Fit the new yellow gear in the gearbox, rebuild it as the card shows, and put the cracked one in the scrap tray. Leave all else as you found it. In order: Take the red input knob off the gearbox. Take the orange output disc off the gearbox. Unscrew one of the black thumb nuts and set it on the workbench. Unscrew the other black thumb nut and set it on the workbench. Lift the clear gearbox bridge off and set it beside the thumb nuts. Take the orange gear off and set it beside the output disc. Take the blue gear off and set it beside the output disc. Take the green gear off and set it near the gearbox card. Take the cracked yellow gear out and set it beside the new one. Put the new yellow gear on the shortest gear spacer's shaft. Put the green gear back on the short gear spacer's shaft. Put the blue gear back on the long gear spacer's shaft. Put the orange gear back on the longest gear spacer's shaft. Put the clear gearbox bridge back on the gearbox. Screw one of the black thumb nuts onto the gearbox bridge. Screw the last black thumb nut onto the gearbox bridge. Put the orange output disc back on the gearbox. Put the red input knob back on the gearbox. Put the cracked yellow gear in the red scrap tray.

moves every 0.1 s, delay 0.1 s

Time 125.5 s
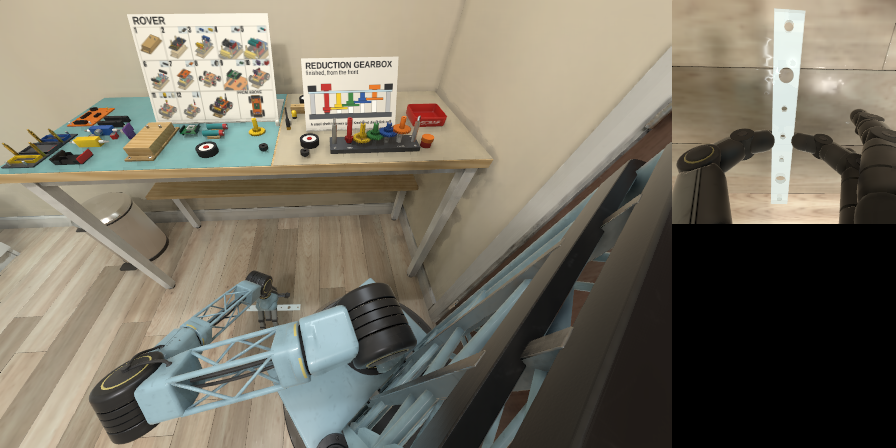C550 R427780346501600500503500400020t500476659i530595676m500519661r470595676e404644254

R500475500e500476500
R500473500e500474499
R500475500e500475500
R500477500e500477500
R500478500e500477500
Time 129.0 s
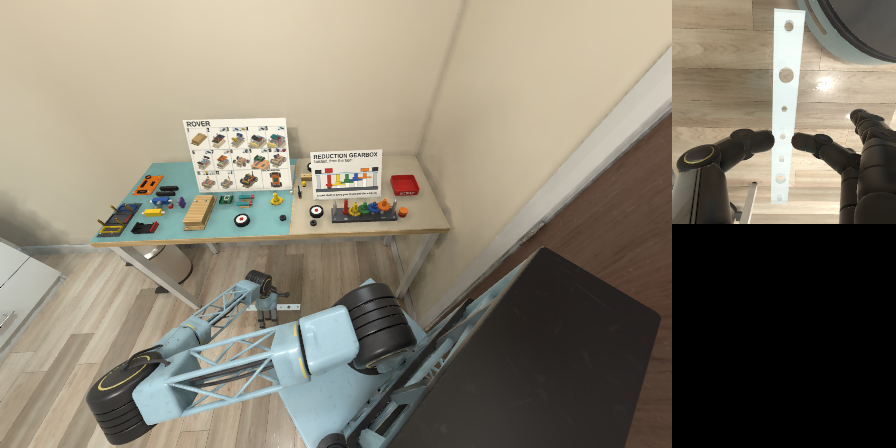C550 R427779346501600500503500400020t500476659i530595676m500519661r470595676e404643254

R500481500e500481500
R500482500e500482500
R500483500e500483500
R500486500e501485500
R500489500e501489501
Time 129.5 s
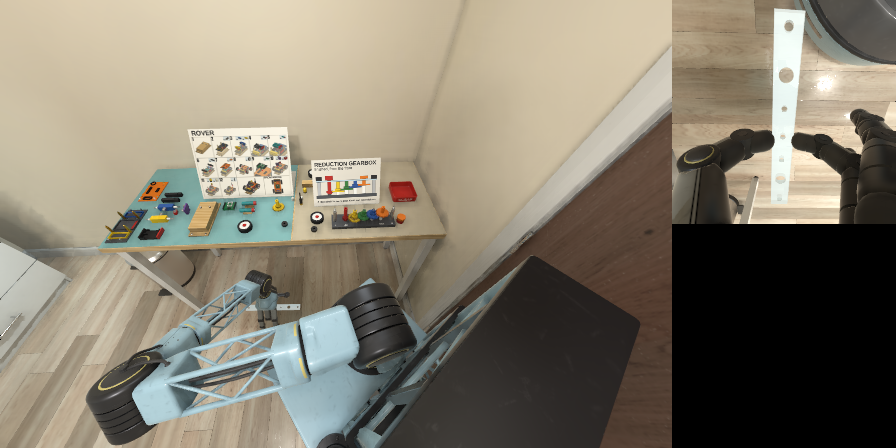C550 R427779346501600500503500400020t500476659i530595676m500519661r470595676e404643254

R501493500e500492501
R501497500e500497500
hold
hold
hold
R500498501
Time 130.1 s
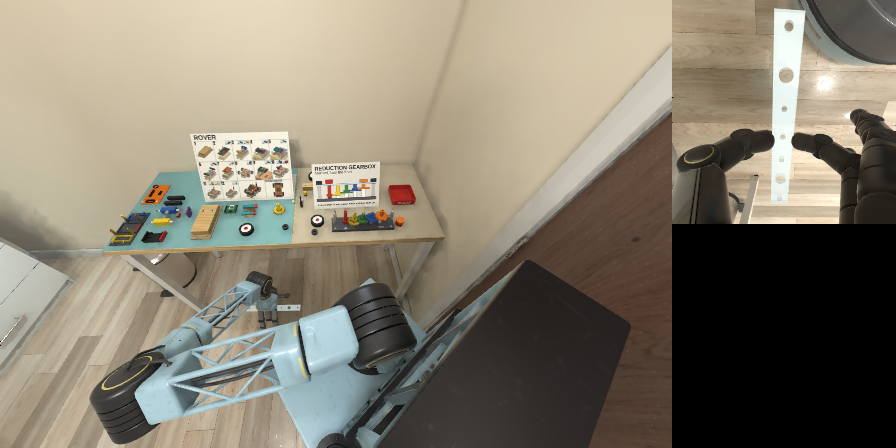C550 R427781346501600500503500400020t500476659i530595676m500519661r470595676e404644254

R500493500e500494500
R500485500e500486500
R500478500e500478500
R500473500e500474500
R500474500e500474500
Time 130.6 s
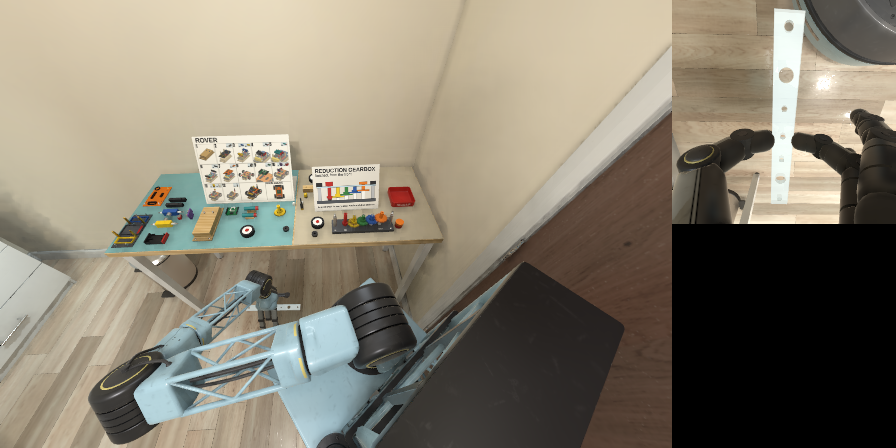C550 R427780346501600500503500400020t500476659i530595676m500519661r470595676e404642254

R500476500e500476500
R500477500e500477500
R500479500e500479500
R500485500e501484500
hold
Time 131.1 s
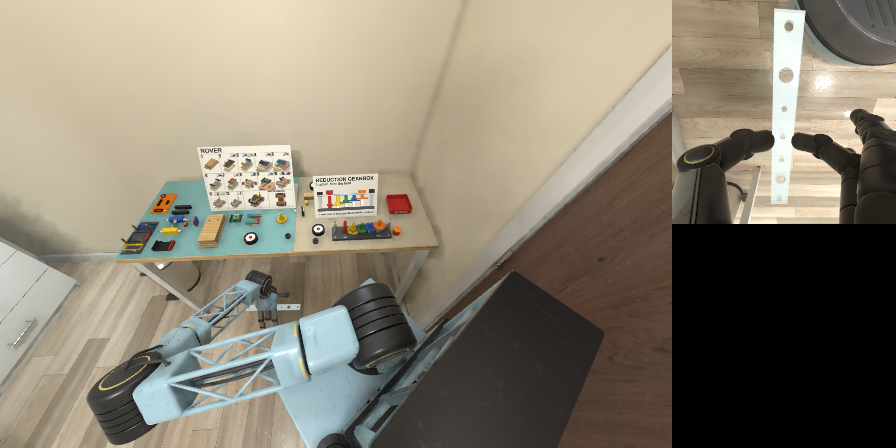C550 R427779346500600500503500400020t500476659i530595676m500519661r470595676e404643254

hold
hold
hold
hold
R501489501
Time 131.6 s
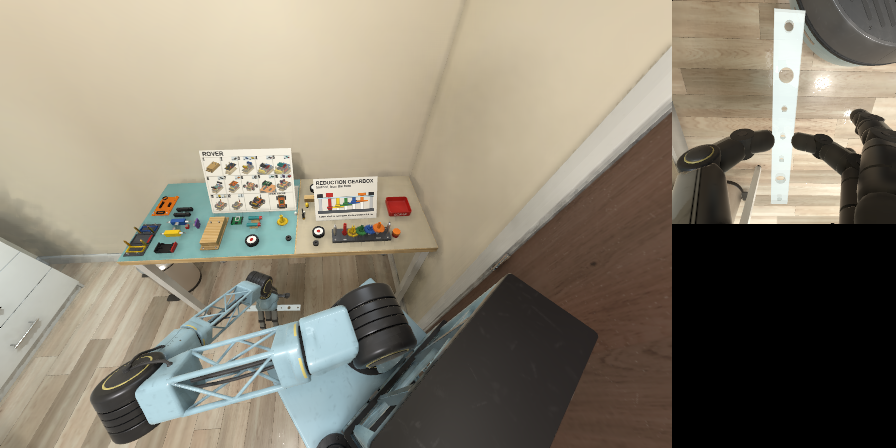C550 R427781346501600500503500400020t500476659i530595676m500519661r470595676e404644254

R501479501
R500475501500501500500
R500474501499502500500e499482496
R501466501499502500500
R501456501500502500500
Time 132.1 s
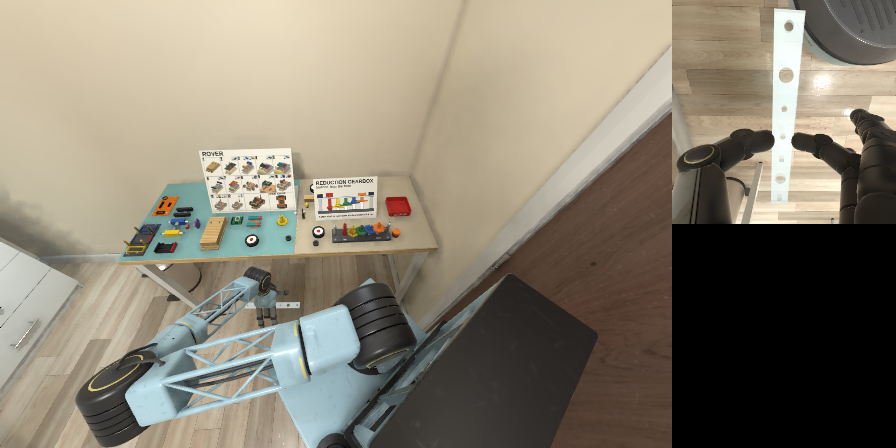C550 R427770347500600499501499400020t500476659i530595676m500519661r470595676e403634253

R501452501500503500500
R500452500500503499500e503463493
R500452500500502499500e505465491
R500452499500502499500e506463490
R500452499499502500500e507463493
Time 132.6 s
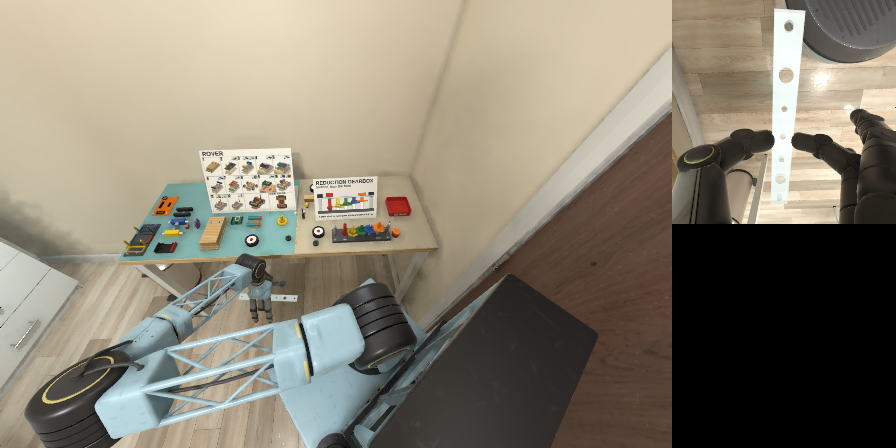C550 R427743347500600500497500400020t500476659i530595676m500519661r470595676e405613249

R499452498499503500500e508464490
R499452497e510464489
R500452498500502499500e512463489
R502453501500503499500e512467491
R502453503e512469494
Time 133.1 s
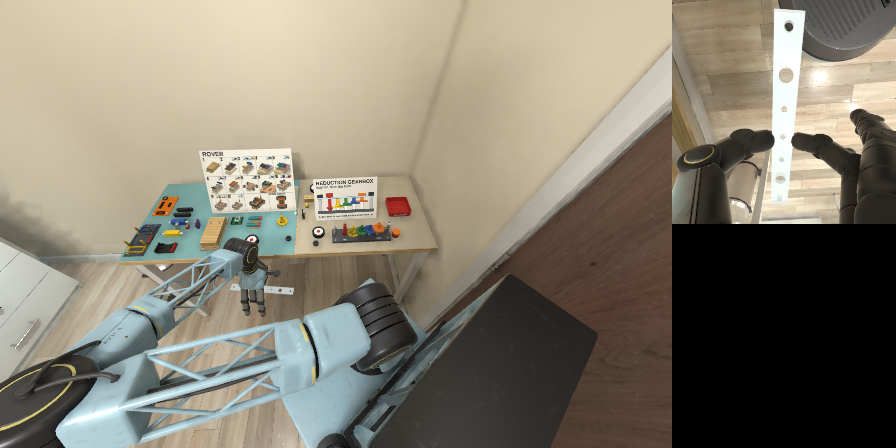C550 R427718346500600500493500400020t500476659i530595676m500519661r470595676e411594244

R505454509500502499500e510470501
R509457515500502499500e507475508
R514462523499503500500e501480518
R518469530
R522476536500502499500
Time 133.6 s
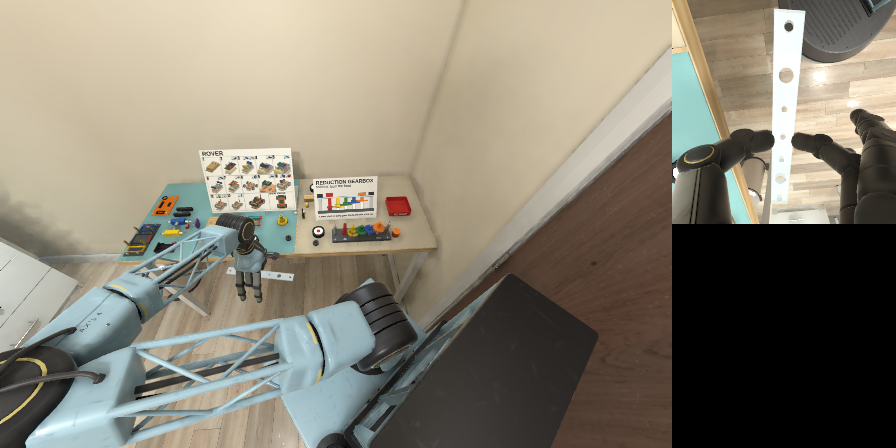C550 R432695353500600499488499401020t500476659i530595676m500519661r470595676e413581250

R524482538500502499500
R525488539500503500500e492497543
R527493540500503500500e492501546
R529498539501502499500e493503546
R530502538501502500500e495503548
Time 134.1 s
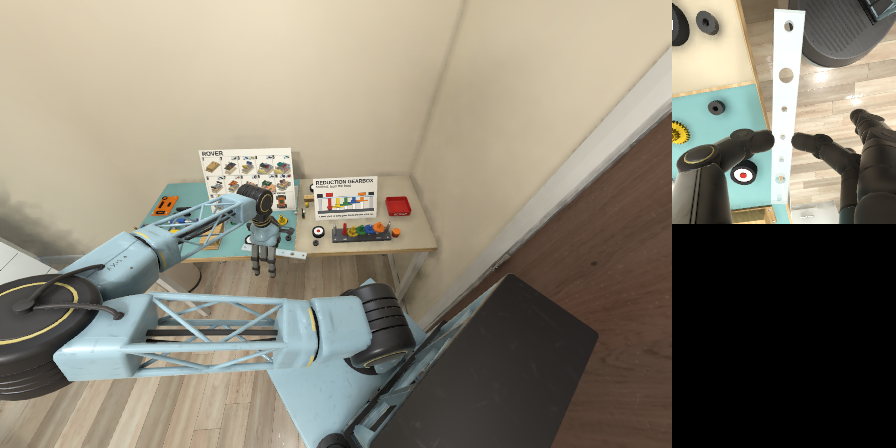C550 R445688374500600499484499401020t500476659i530595676m500519661r470595676e410578274

R531507536501503500500e496507549
R531510534e498508549
R527510529500502500500e499508543
R523509523500502500500
R518507517501502500500
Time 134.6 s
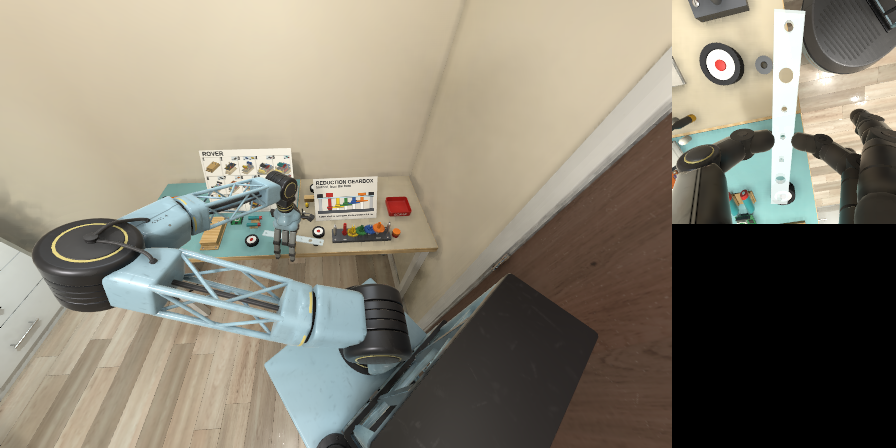C550 R460692391500600498480498402020t500476659i530595676m500519661r470595676e409582299

R512505512
R506503507
R502501502
hold
hold
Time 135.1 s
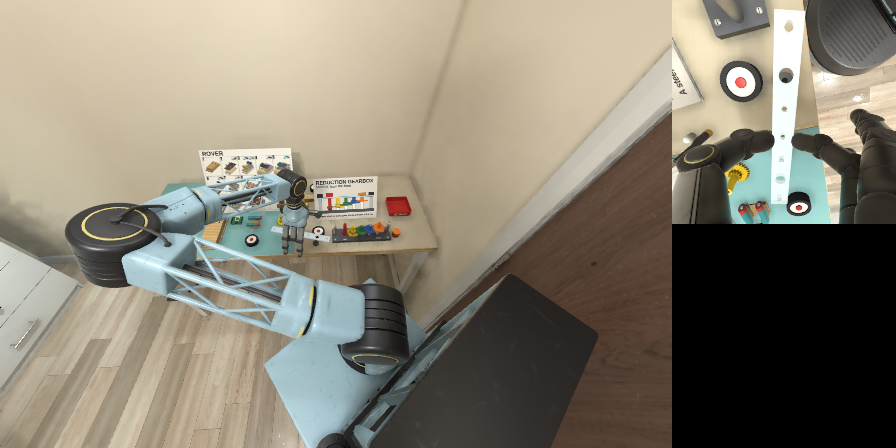C550 R465694396500600499479499402020t500476659i530595676m500519661r470595676e409583304

hold
R501510500
R502519500
R501520501
R500516500e497512505
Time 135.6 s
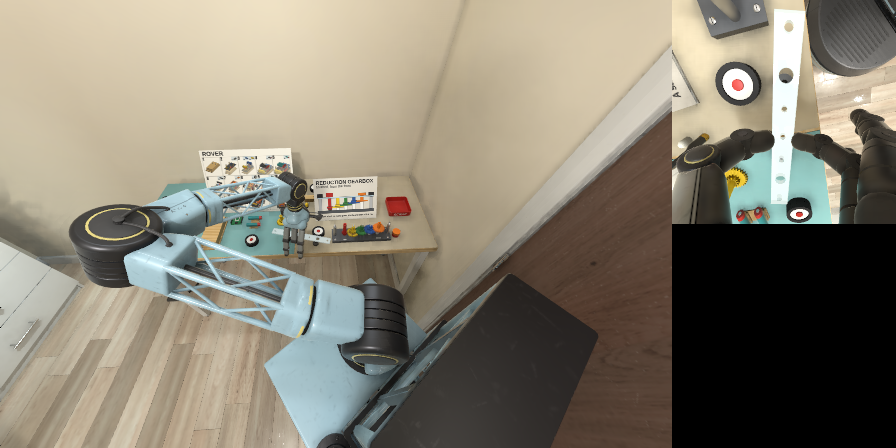C550 R465700395500600499479499402020t500476659i530595676m500519661r470595676e408586306

R500511499
R500507499
hold
hold
R500500501
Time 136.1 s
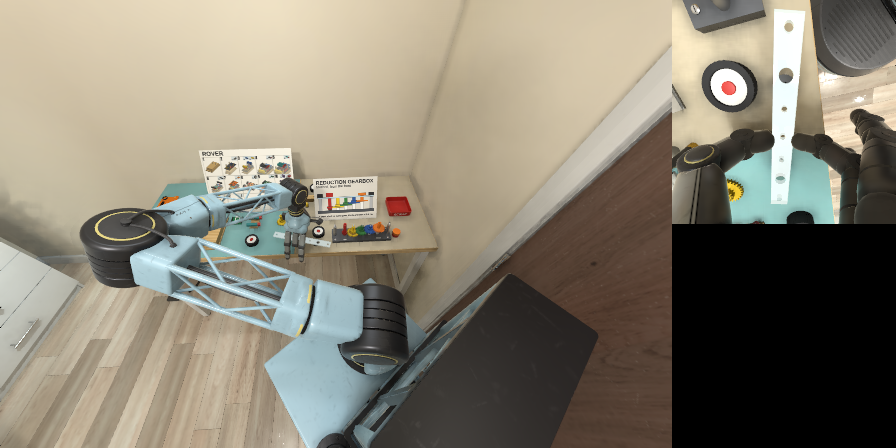C550 R465704395500600499479499402020t500476659i530595676m500519661r470595676e407589307

hold
R500500500
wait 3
Rt500505497m500492496
Rt500501500m500499500
Rt500499500m500501500
hold
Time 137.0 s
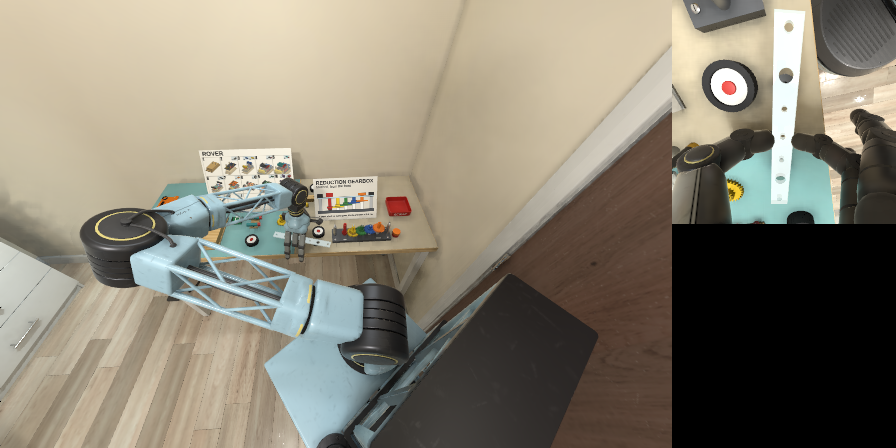C550 R465704395500600499479499402020t500476659i530595676m500519661r470595676e407589307

Rt500498500m500502500
Rt500496500i500512494m500505500r500512494
Rt500494500i500520489m500507500r500517491
R500499500t500492499i500520488m500509499r500519488
R500494500t500494499i500516489r500515489
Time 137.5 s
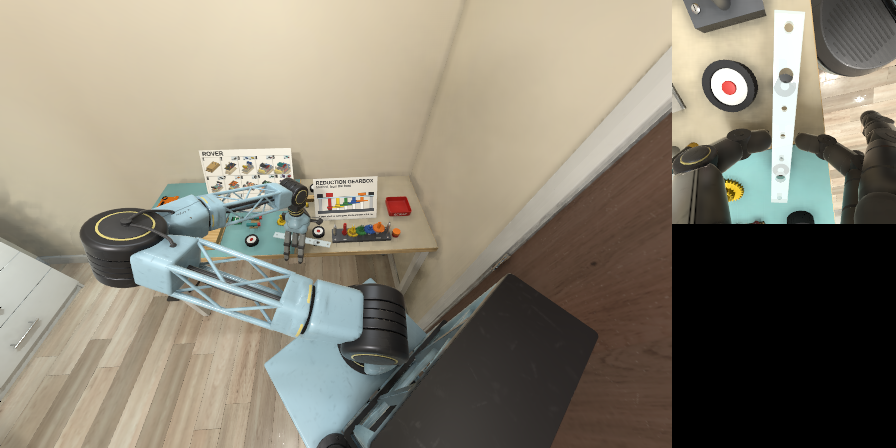C550 R465704395500600499479499402033t500470658i530612667m500526660r470611668e407589307

R502488500i500511491r500513490
R508479501500498500500t500499500i500507494r500509493
R517472502499497500500i500503497
R530469504499496500500e510482514
R542470505499496500500i500505496r500501499e513482522
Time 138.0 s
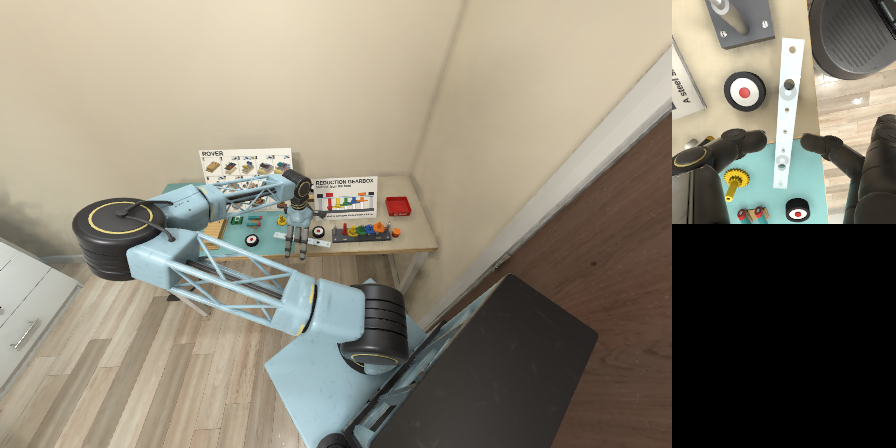C550 R472692396500600499483499401040t500467658i530620661m500530660r470624658e411581309

R550474506499496500500e516483531
R554478507499496500500
R554481507499496499500i500501499
R553484507499497499500
R554488507500497499500e523492540
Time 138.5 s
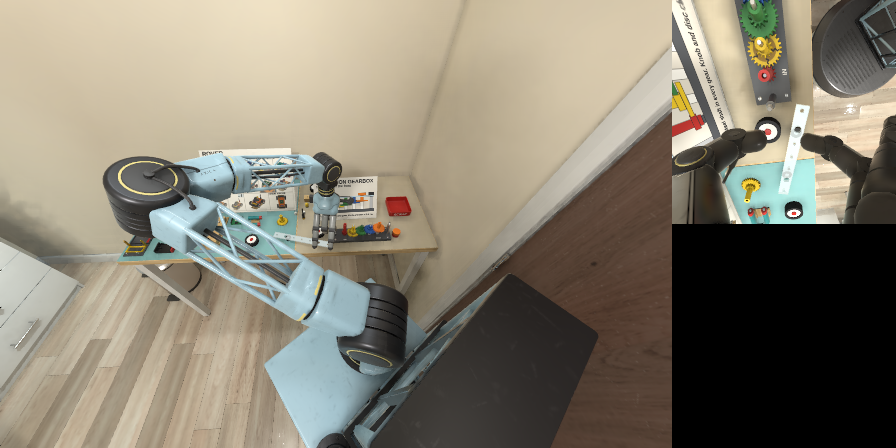C550 R500680400500600497490497400040t500467658i530625657m500530660r470624657e421571327

R555493507500497499500e524495542
R554498507499496499500e526497544
R554502507499496499500e529498545
R554505507500496500500e531500544
R553506507500497500500
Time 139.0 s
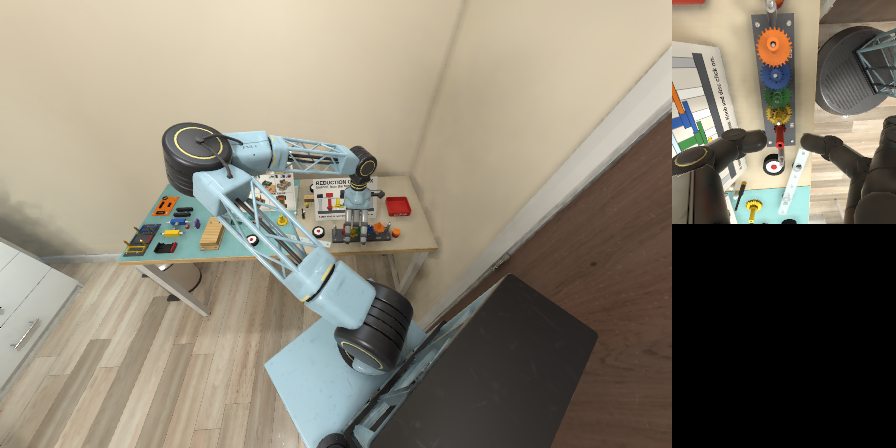C550 R529680404500600496498496400040t500467658i530624657m500530660r470624657e436569351

R551506507500497499500
R547506506500496499500
R535506504500496499500
R523505503500497499500
R510503501500498499500
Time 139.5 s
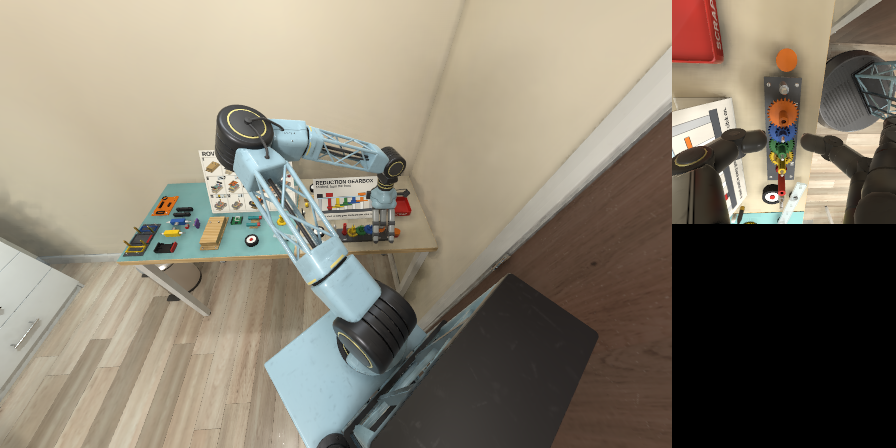C550 R550683406500600495505495400040t500467658i530624657m500530660r470624657e452569368

hold
hold
hold
Rm500501501
Rt500493507m500507507
Rt500477517m500526517
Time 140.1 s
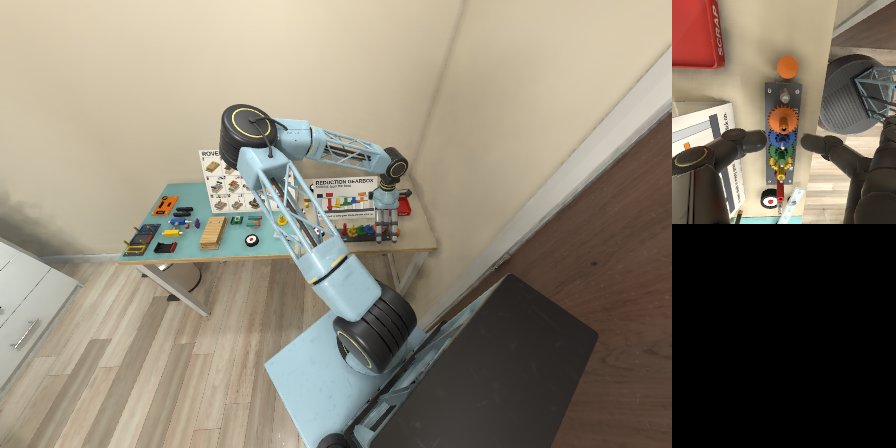C550 R551683407501600495505495400041t500467658i530624657m500531661r470624657e452570368

Rt500457520m500546518
Rt500451511m500549509
Rt500463502m500532501
Rt500479497m500515498
hold
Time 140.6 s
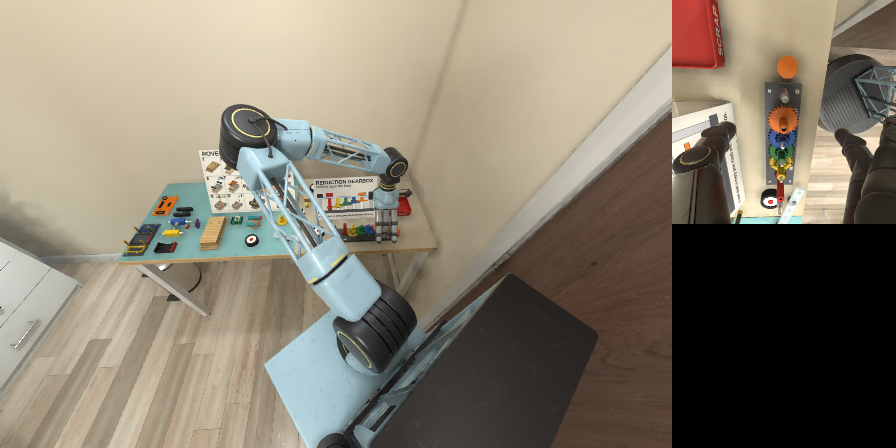C550 R551683407501600495505495400152t500413677i530624657m500588678r470624657e452570368

hold
Rt500501500m500498500
R500501500500501500500t500505500m500494500
Rt500508500m500491500e497504501
R500501500500500500500t500509500m500490500
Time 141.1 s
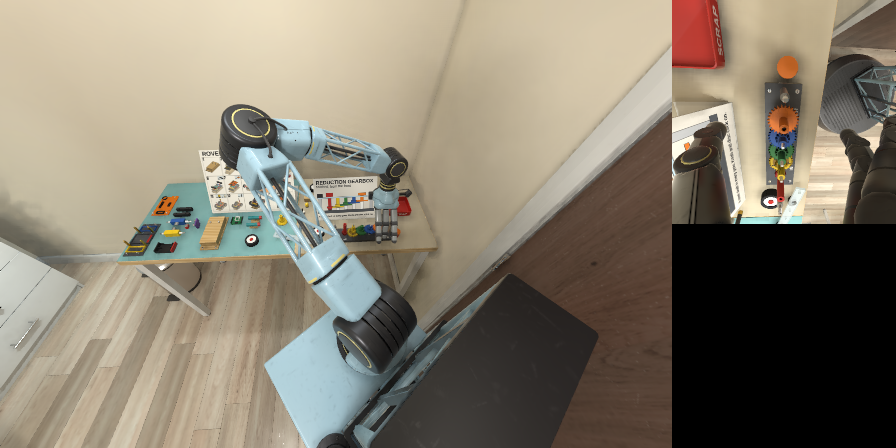C550 R551683407501600495504495400151t500412676i530624657m500586678r470624657e452570368

Rt500510500m500490500
Rt500509500m500490500
R501501499t500507499m500490500
Rt500506499m500489500
Rt500506499m500489500
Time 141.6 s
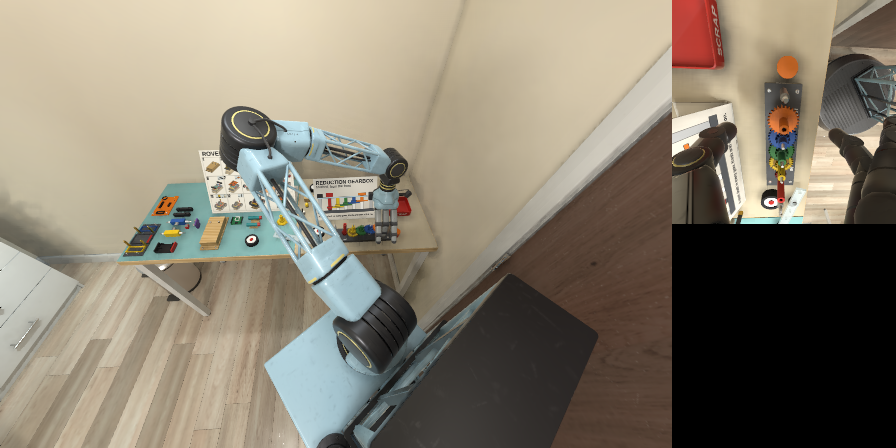C550 R551684406501600495505495400122t500425676i530624657m500570678r470624657e452571369

R500500500t500507500m500489500
Rt500508500m500489500
R500501500t500509500m500489500
Rt500509500m500488500
Rt500509500m500488500
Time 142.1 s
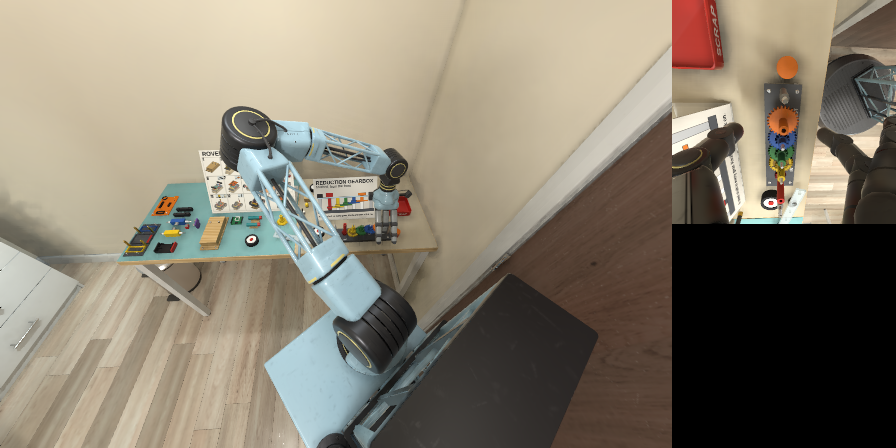C550 R551684406501600495505495400095t500435676i530624657m500553678r470624657e452571369

Rt500509500m500488500
Rt500509500m500489500
R500501499t500509500m500489500
Rt500509500m500488500
Rt500510500m500488500
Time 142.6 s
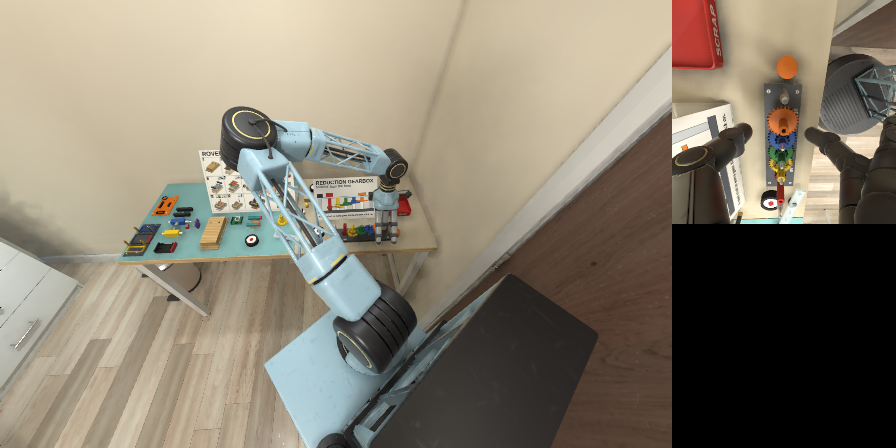C550 R551684406501600495505495400065t500447676i530624657m500535678r470624657e452571369

Rt500511500m500495500
Rt500512500m500496500
Rt500512500
Rt500512500
R500501500t500504500m500498500
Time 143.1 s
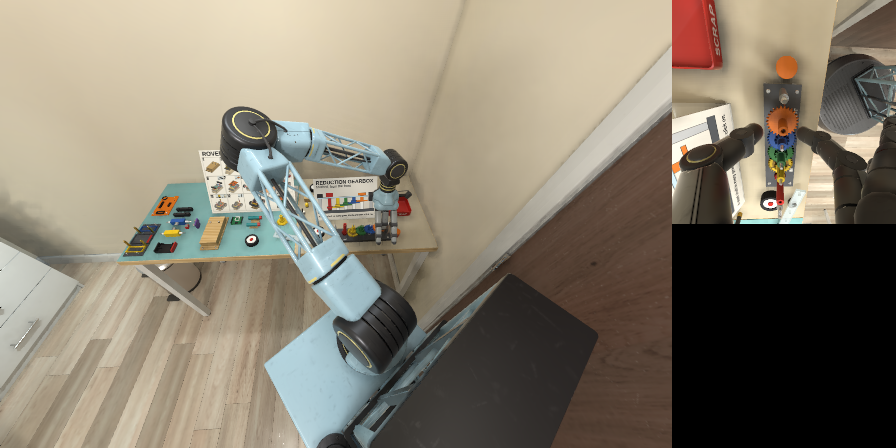C550 R551684406501600495505495400040t500463676i530624657m500526678r470624657e452571369

R500506500t500504499i500498501m500493498r500498502
R500511500t500502500i500500499m500500499r500501500
R500512500t500506500i500501499m500502500
R500509500t500505499i500500501m500496499r500499500
R500505500t500509497i500496503m500486496r500495504
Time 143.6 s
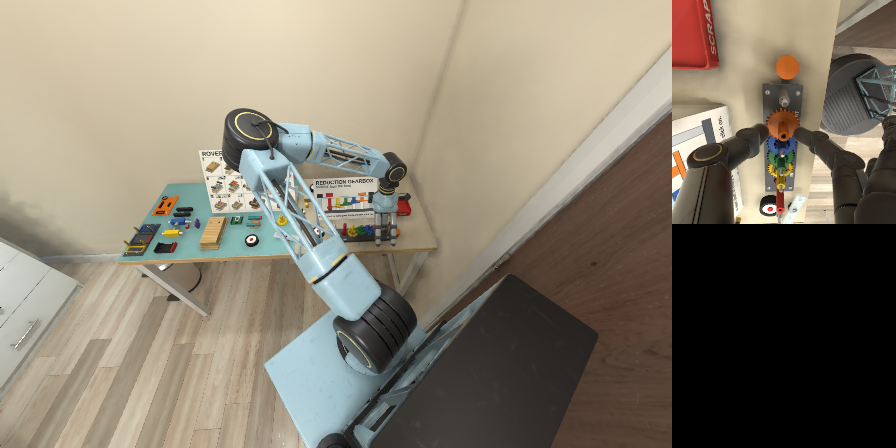C550 R551689406501600495505495400032t500470676i530625657m500524677r470624657e452573370

Rt500502500i500500501m500502501r500501499
Ri500502498
Rm500510503r500508493
Rm500504501r500505496
Rm500501500
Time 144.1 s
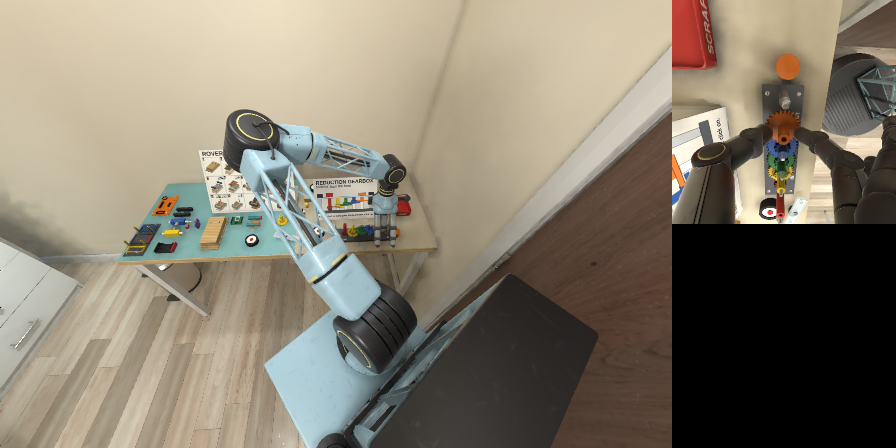C550 R551690406501600495505495400030t500473676i530624657m500525678r470623658e452573371

Rt500501500m500497500
Rt500505500m500494500
hold
Rt500505500m500494500
Rt500505500m500494500
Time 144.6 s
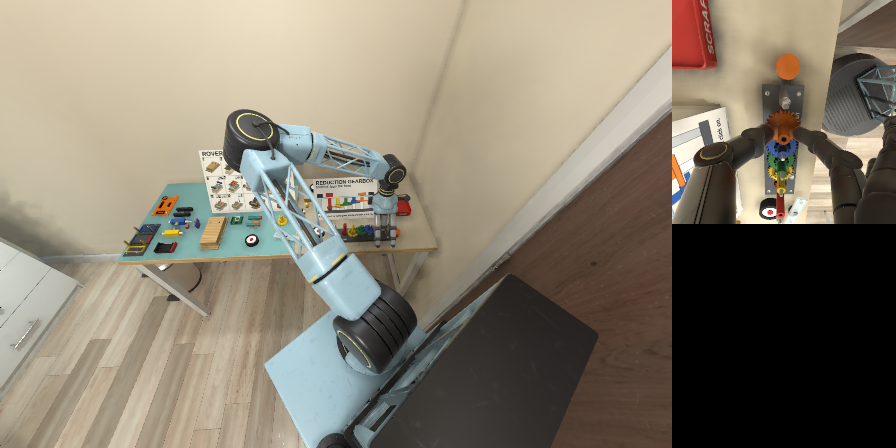C550 R551690406501600495505495400021t500476676i530625657m500521678r470625657e452573371

Rt500505500m500494500
Rt500505500m500494499
Rt500502500m500499499
Rt500504498i500498502m500491496r500498502
Rt500509496i500494505m500483493r500494505
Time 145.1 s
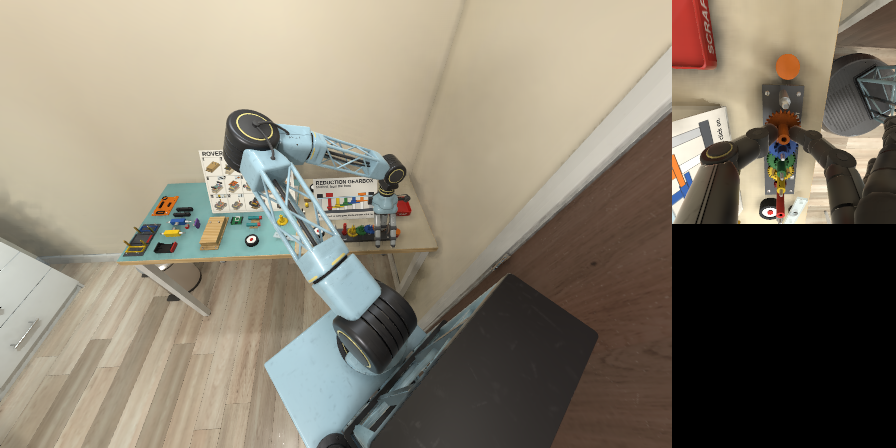C550 R551690406501600495505495400012t500481676i530625657m500516678r470625657e452573371

R499499500t500514494i500493506m500477490r500493506
R500494500i500492506r500493506
R500487500i500492506r500492506
R500476500i500492506r500492506
R501469500500499500500i500492505r500492506e498487489
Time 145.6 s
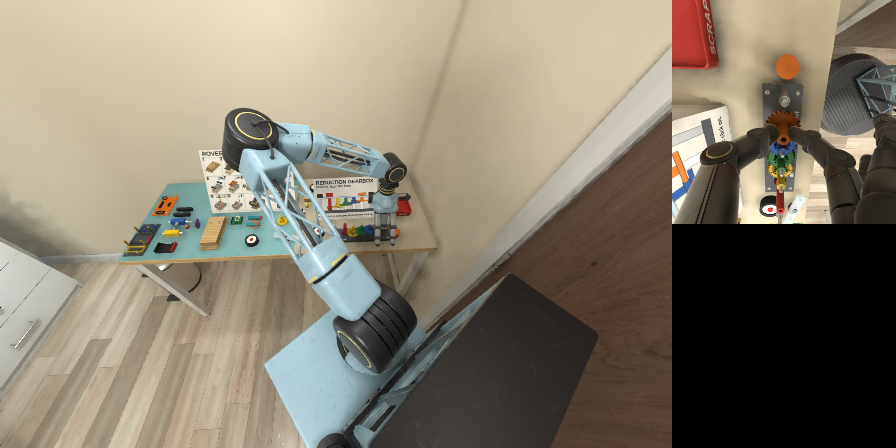C550 R551686406501600495505495400009t500482675i530614665m500514678r470614666e452570368

R505469502500494500500i500492505r500492505e502487492
R510474506499489500500i500492505r500495503
R520482512499486500500i500492505
R528492516500486500500i500492504r500496502
R533504518500486500500i500493503r500495503
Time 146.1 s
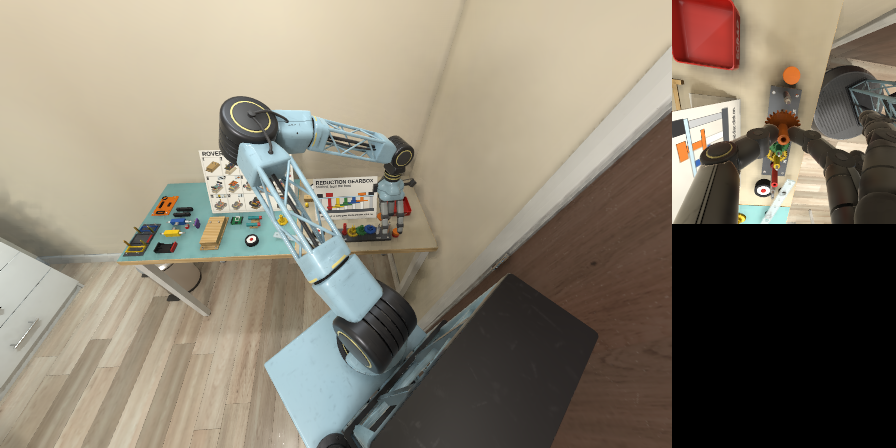C550 R557672410502600495521495402009t500482675i530602673m500514678r470606671e459564369

R534516519500486500500i500494502r500495503e531507527
R532529519501486500500e530516530
R530539517501486500500e530520530
R523544512501486499500
R515545508501487499500
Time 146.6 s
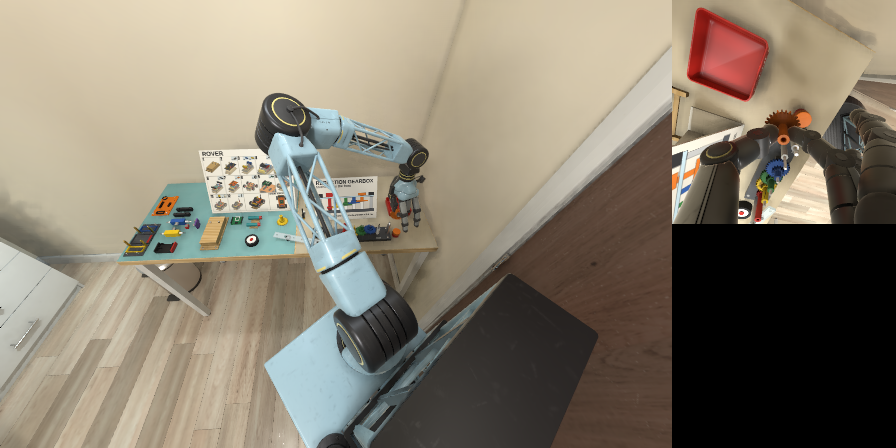C550 R574686419502600495546494411009t500482675i530595676m500514677r470601674e475572384

R506537504501492499500
R501527501
R499516500
R499510499
hold
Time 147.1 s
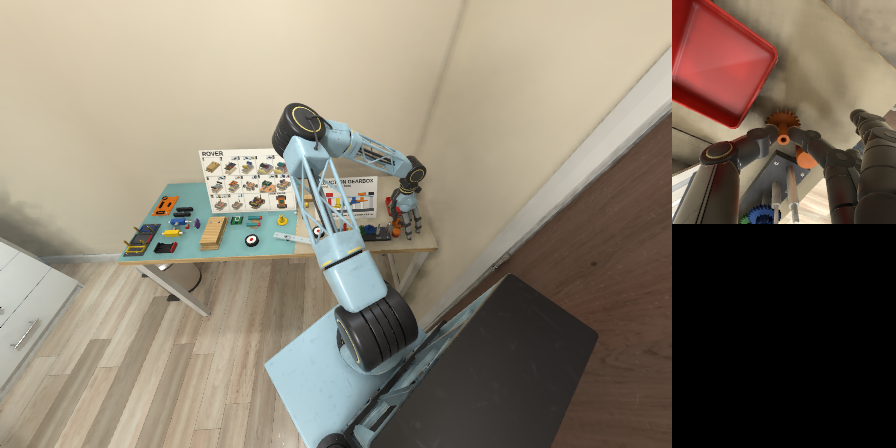C550 R577701421503600496554494416009t500482675i530595676m500514677r470600674e478578389

R500501500
hold
hold
Rt500510496m500485494
Rt500503499m500495498
Rt500499500m500501500
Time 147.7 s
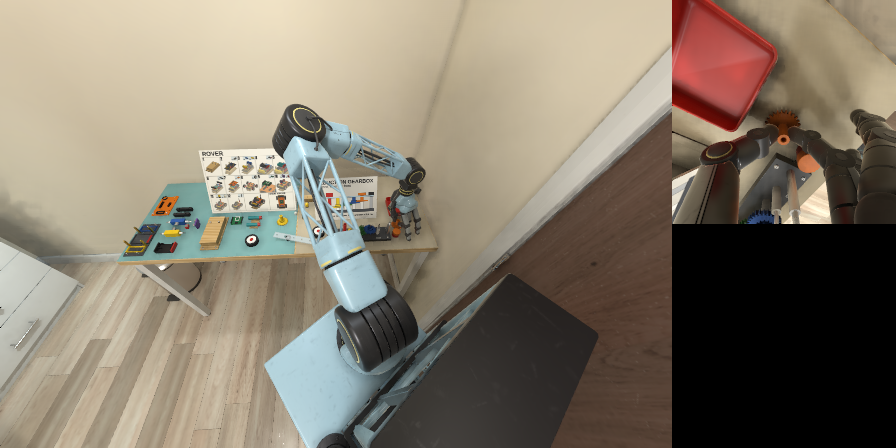C550 R577702421504600496554495416009t500482675i530595676m500514678r470600674e478578389

hold
Rt500499500
R500499500t500499500m500500499
R500494500t500497500i500504498m500503500r500503498
R500487500t500492500i500512494m500509500r500510494
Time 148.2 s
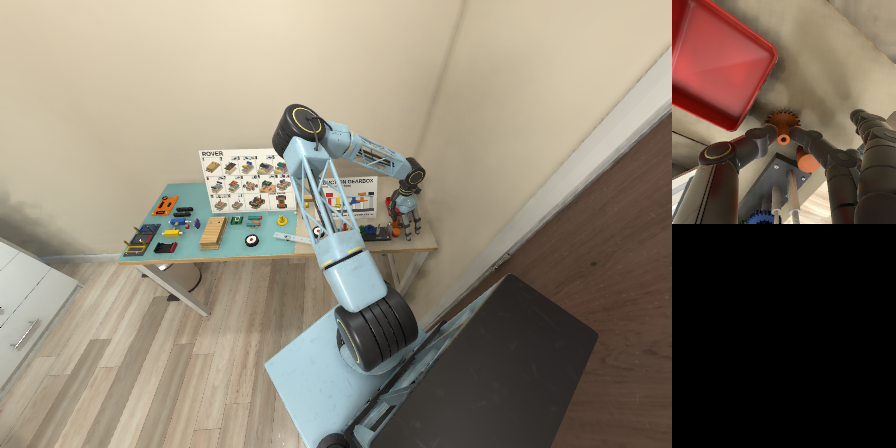C550 R577702421504600496554495416014t500479676i530595676m500516678r470600674e478577389

R500478499t500491500i500516491m500510500r500514491e496490493
R499472499500501500500t500495500i500520488m500507500r500514490e494487491
R494466497500506500500i500514491m500503500r500512491e490485487
R486464494500511501500i500510493r500510492e482483482
R473466488499514501500i500508494r500507494
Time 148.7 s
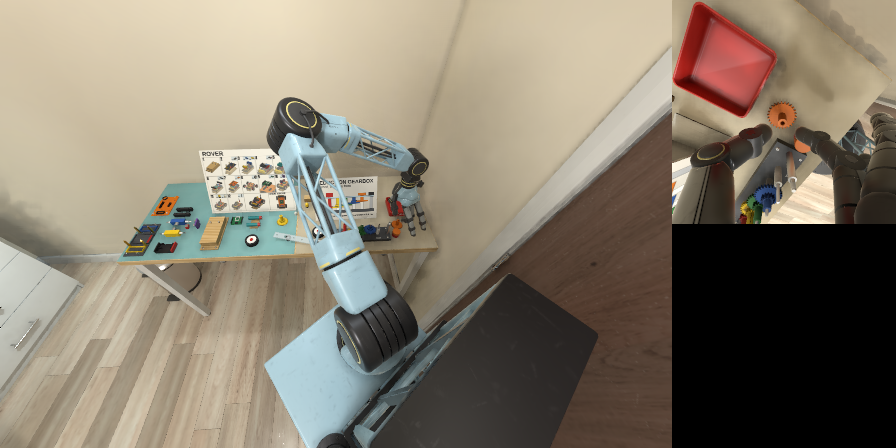C550 R575688420503600496549495413031t500472676i530617663m500526678r470619662e473570382

R462470484499514500500i500506495r500504496
R455478481499514500500
R453487479499514500500r500502499e459494467
R454500480499514501500e461503471
R457511482499514501500i500503497e465509476
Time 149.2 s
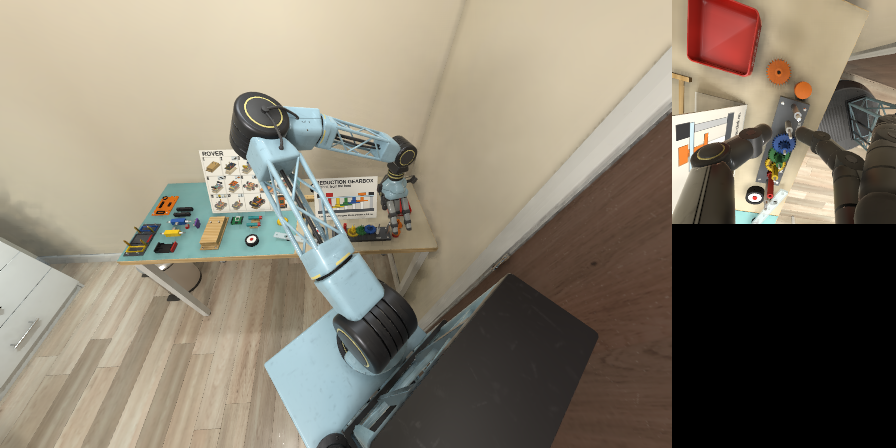C550 R554676411503600496525495403031t500472676i530620661m500526678r470625657e453565365

R468523486499514500500i500503497e475515488
R480531491499512500500i500503497e484518499
R490532496499507501500i500503497e494518507
R496525499500503501500i500503497
R500513500i500503497
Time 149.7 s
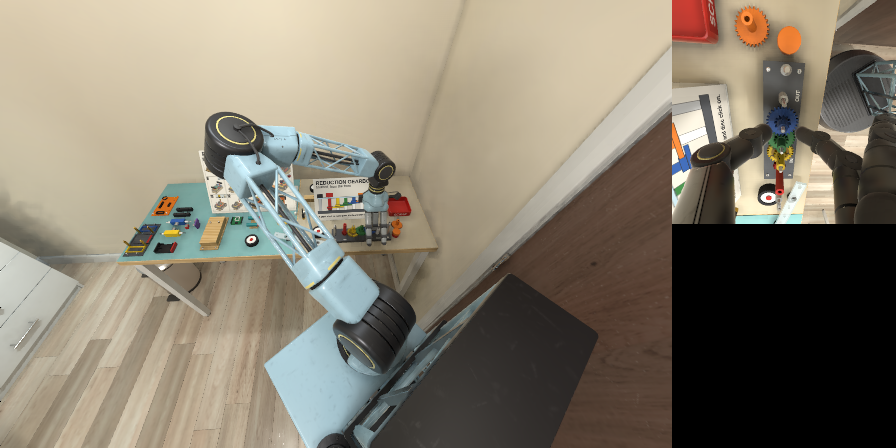C550 R541689405501600495505494400031t500472676i530618663m500526678r470625657e445573364

R500504500
hold
R500500500
hold
Ri500506495
Rt500501500i500509492m500499500
Rt500505500m500495500
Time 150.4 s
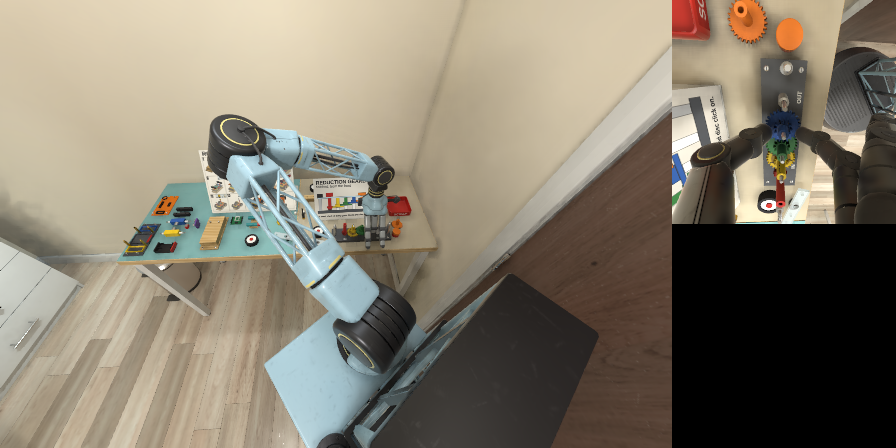C550 R541691406501600495505495400031t500472676i530617664m500526678r470625657e445573364

hold
R501500500t500505500m500495500
Rt500505500m500495500
Rt500504500m500495500
Rt500504500m500495500
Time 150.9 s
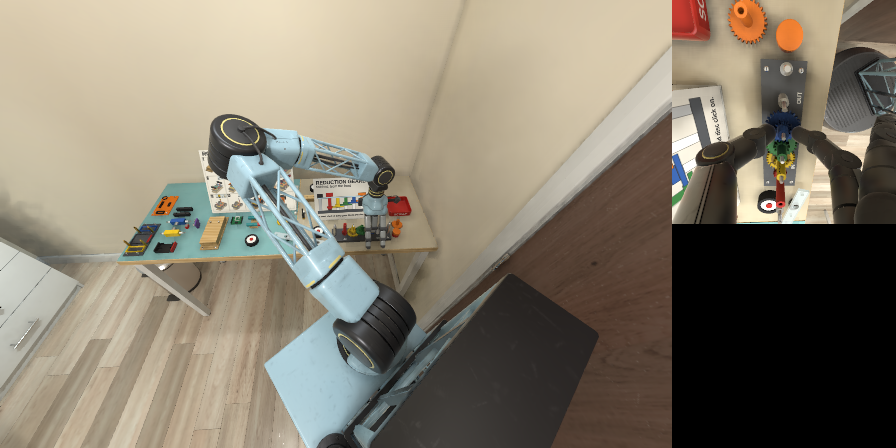C550 R542691406501600495505495400017t500478676i530620661m500519678r470625657e445573365

Rt500505500m500495500
Rt500499500m500495500
Rt500502499m500496498
R500499500t500506498i500502498m500491496r500496503
R500494500t500508497i500499500m500491496r500494505
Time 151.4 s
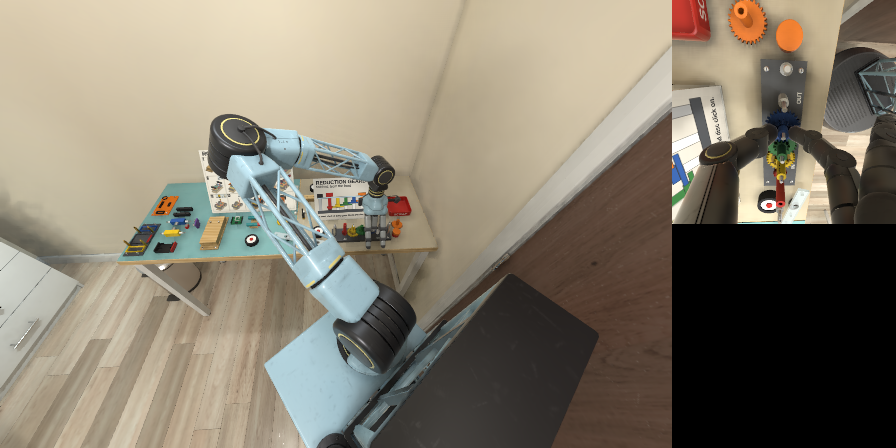C550 R542691406501600495505495400013t500479676i530620661m500515678r470625657e445573365

R500487500t500509497i500498501m500490496r500493506
R500478500i500499501m500488496r500492506
R501470500500501500500t500509497i500501500m500487495r500492506
R505469500500506500500i500501499m500486495r500493505e501490494
R512471500500512500500t500510496i500499501m500485493r500492505e504496501
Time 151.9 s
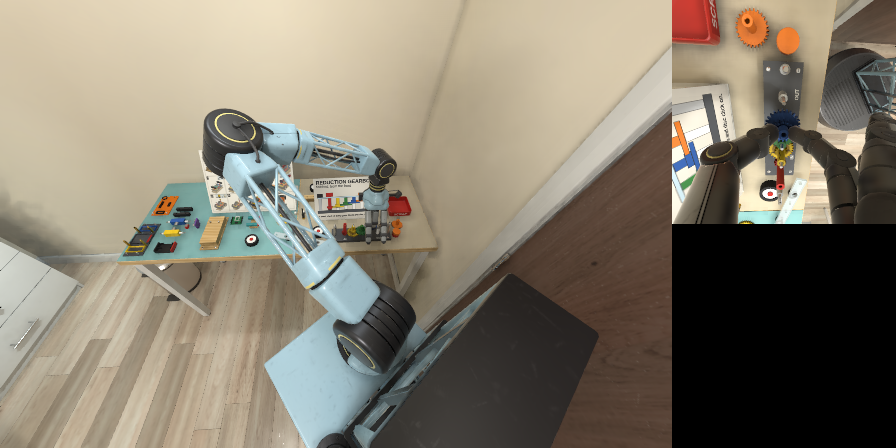C550 R542680406501600496504496400010t500481675i530614666m500515678r470613666e445567360

R522477500499515500500t500511496i500496503m500483493r500493504
R532482500499515500500i500495504r500494504
R538489501500515500500t500512495i500497502m500481492r500493504
R538494501500515500500
R538501500500515500500t500513495i500499501m500479491r500495502
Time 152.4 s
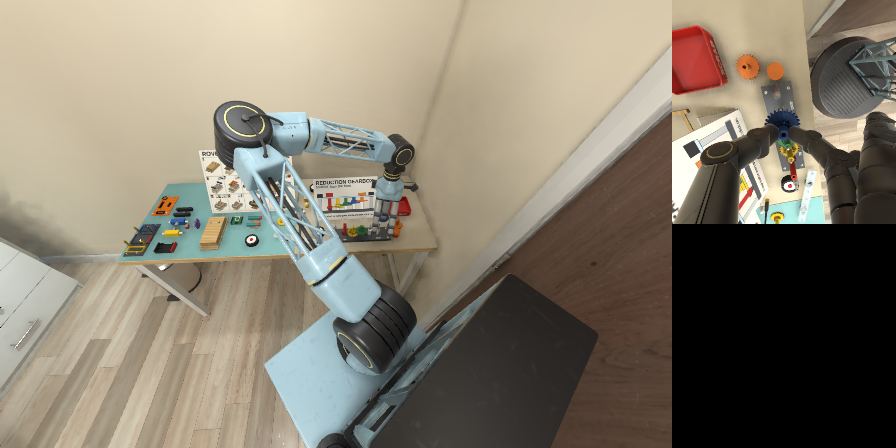C550 R556670406500600495477495403010t500482675i530609669m500515678r470603673e455567369

R539508501500514500500r500495502
R540517501500515500500t500513495i500501499m500479490r500495502e531518532
R539524500500515500500e532523532
R537532500500515499500i500499501e532524530
R534537500500515499500i500496502r500498501e531527528
